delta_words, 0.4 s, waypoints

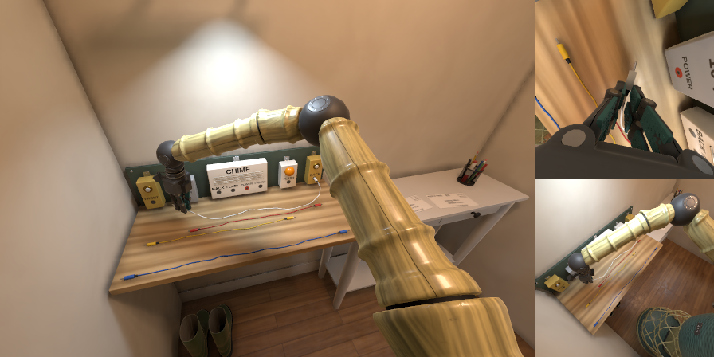R -329 548 613, -8 100 4, 41 0 91, 11. Camera 639, 0 57 82, 100 0 0

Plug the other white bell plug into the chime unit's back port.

R right 69 up 3 away 15 cw 28 close 11
